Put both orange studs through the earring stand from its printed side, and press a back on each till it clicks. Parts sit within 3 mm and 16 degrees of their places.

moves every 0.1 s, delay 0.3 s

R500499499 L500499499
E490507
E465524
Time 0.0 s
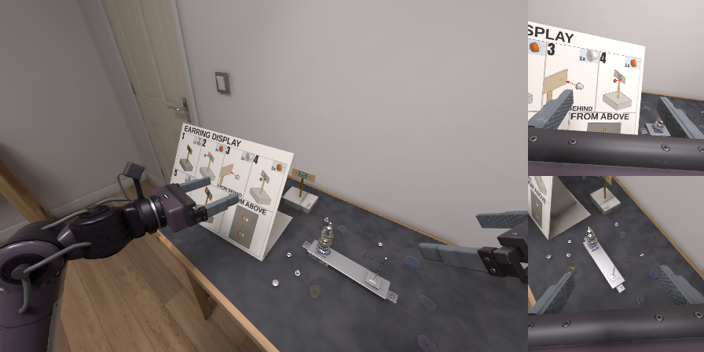C535 R568558294484574566593489535110e618531188 L475568337575511565566485426110e407621254 E512534

L499500499 E434544
E412558
E411559
E432546
hold
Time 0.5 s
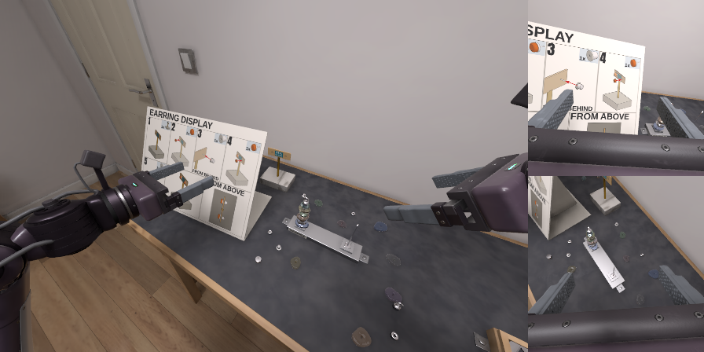C546 R547553313466574559580489559110e624527225 L445564328554511584584485448110e403617230 E496545

hold
hold
hold
hold
hold
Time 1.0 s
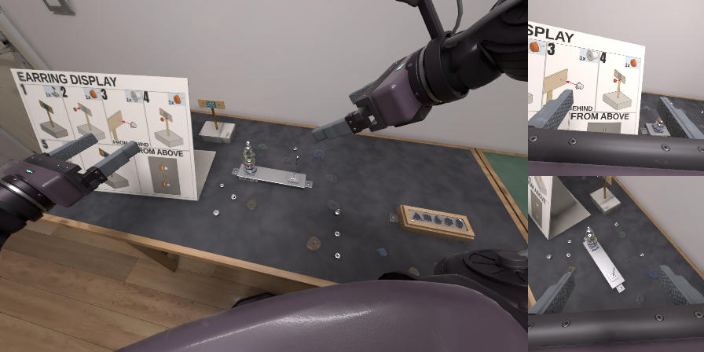C553 R530551322456574551567489573110e622524249 L428561318538511592592485464110e404614214 E485552

hold
R500499498 L500498499
R500496498e500496500 L500495499e500496500
R500491499e500491500 L500491499e501492500
R500487499e500487501 L500488498e501488500
R500484499e500484501 L500484498e501484500
R500480499e500480500 L500480499e500480500
R500477499e499477499 L500477499e498478501
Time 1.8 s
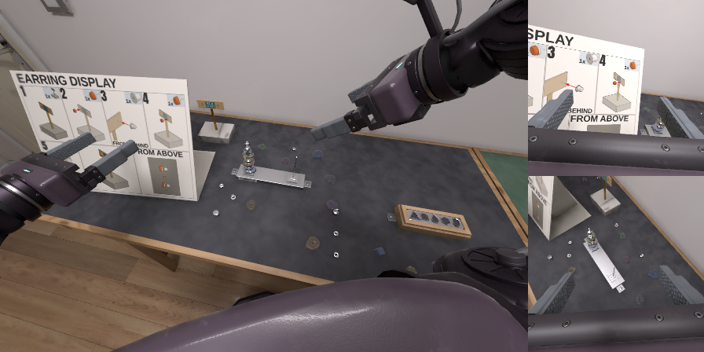C553 R530550322456574552567489573110e622523249 L428561318537511592592485464110e404613214 E485552

R500474499e498475498 L500474499e494476504
R500475499e499476498 L500474499e495477503
R500478498e500479500 L500478499e499479501
R500480498e500480501 L500480499e501480499
R500480499e500479501 L500480499e501480499
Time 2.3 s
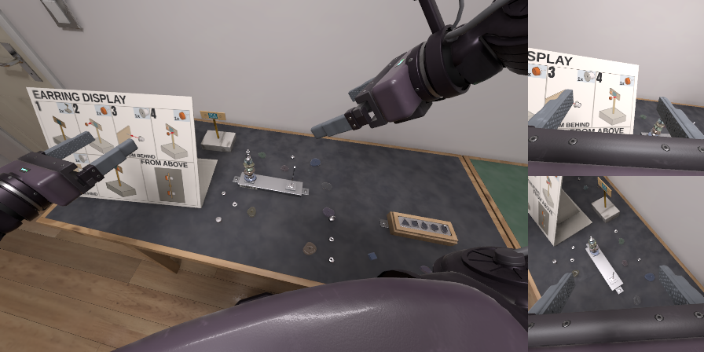C553 R530549322456574552567489573110e622523249 L428559318537511592592485464110e402613215 E485552

R500479499e500479500 L500479498e500480500
R500480499e500480500 L500480498e501481500
R500480499e500480500 L500479499e500480501
R500478499e500479500 L500478499e499479501
R500479499e500479500 L500479499e500479500
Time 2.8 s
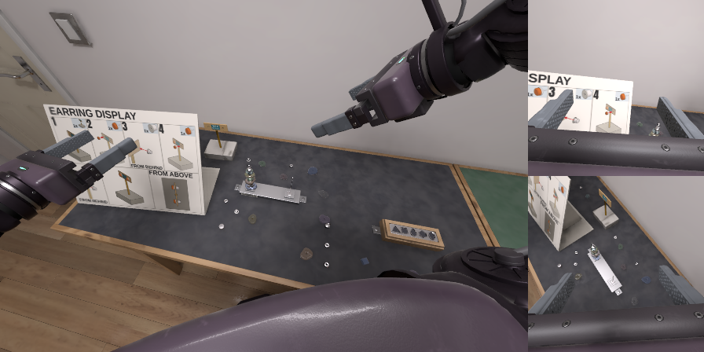C553 R530549322456574551567489573110e622523249 L428560318538511592592485464110e403613215 E485552

R500479498e500479500 L500479499e500480500
R500479498e500480500 L500479499e500480500
R501481499e500480501 L500480498e501481499
R500480499e500480500 L500480498e501480500
R500478498e499478500 L501478499e499479501
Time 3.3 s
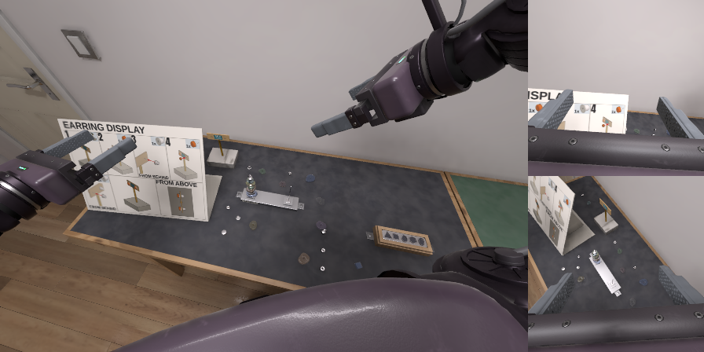C553 R530549322456574552567489573110e622523249 L428559318537511592592485464110e402613215 E485552

R500478498e500478500 L501478499e499479501
R500480499e500480501 L500480499e501480499
R500479499e500479500 L500479498e500480500
R500479499e500479500 L500479498e500480501
R500480498e500480500 L500480499e501481500
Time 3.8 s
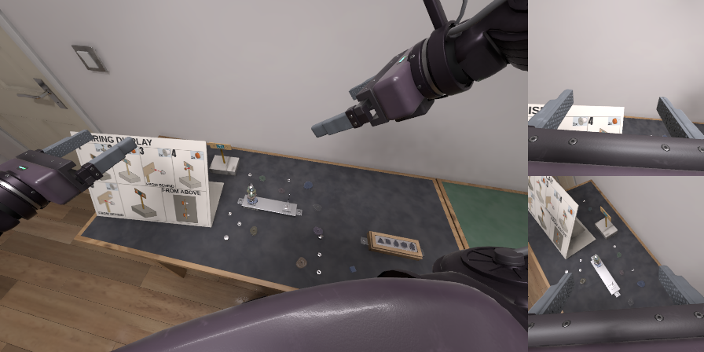C553 R530549322456574552567489573110e622523249 L428560318537511592592485464110e402613215 E485552

R500481498e500480500 L500481499e501480500
R501479499e500479500 L500479499e500480500
R501479499e500479501 L500479498e500480500
R500479499e500479500 L500479498e499480500
R500480498e500480500 L500480499e500481500
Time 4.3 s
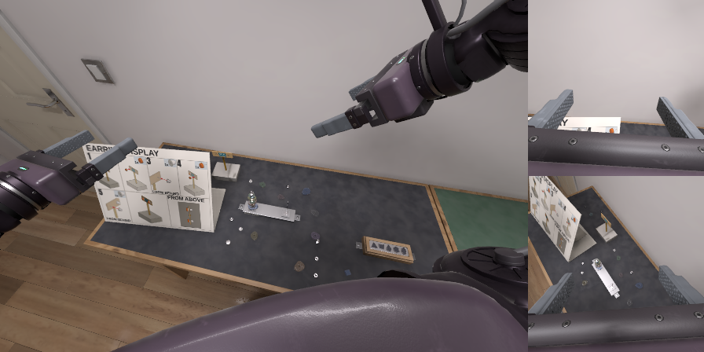C553 R530549322456574551567489573110e622523249 L428560318538511592592485464110e403613215 E485552

R500483498e501482502 L500483499e504482498
R500488498e501485503 L500487499e507486496
R500492499e501490502 L500492499e504491498
L500496498
hold
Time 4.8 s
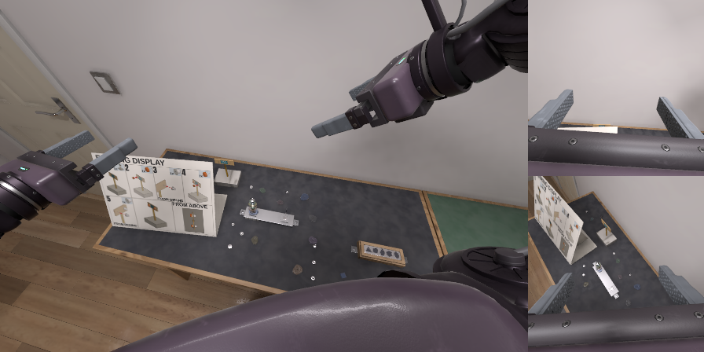C553 R530550322456574551567489573110e622523249 L428561318538511592592485464110e404613214 E485552

hold
L500499499
R501498498
hold
B500501496
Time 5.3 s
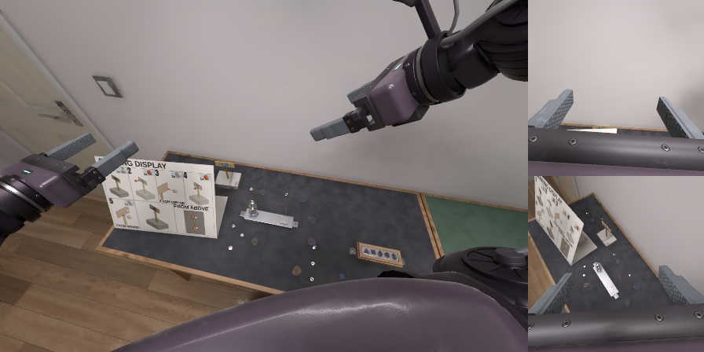C553 R530551322456574551567489573110e622524249 L428561318537511592592485464110e404614214 E485552

B500502488
B500504478
B500506468
B501508459
B501510450
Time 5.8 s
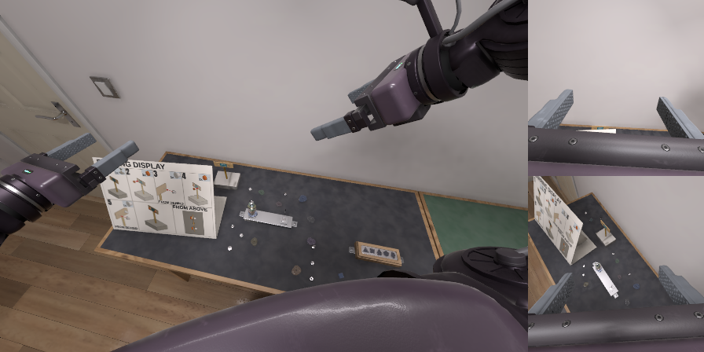C553 R530551322456574551567489573110e622524248 L428561318538511592592485464110e404614215 E485552

B501511443
B501512437
B501513431
B502514426
B502514424
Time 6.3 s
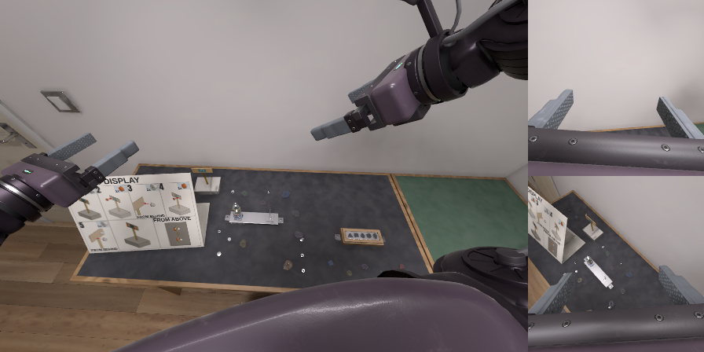C553 R530551322456574551567489573110e622524246 L428561318538511592592485464110e403614216 E485552

B502515423
B501515422
B501515422
B502514425
B502513429
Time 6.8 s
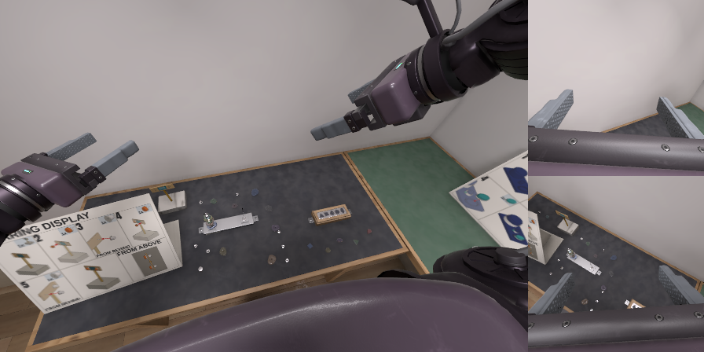C553 R530551322456574551567489573110e622524249 L428561318538511592592485464110e404614214 E485552

B501512434
B501512439
B501511446
B501509454
B500507463
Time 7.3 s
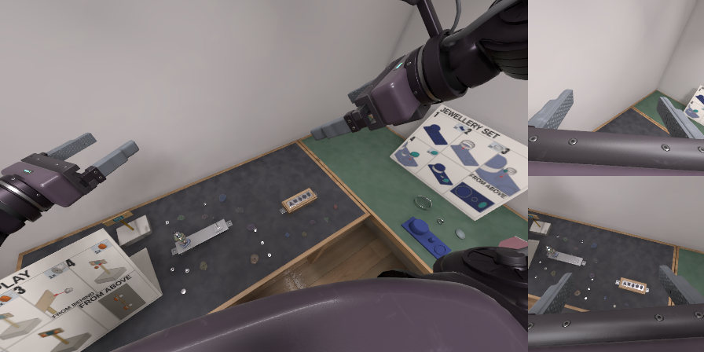C553 R530551322456574551567489573110e622524246 L428561318538511592592485464110e403614216 E485552

B500505473
B500503483
B500501492
hold
hold
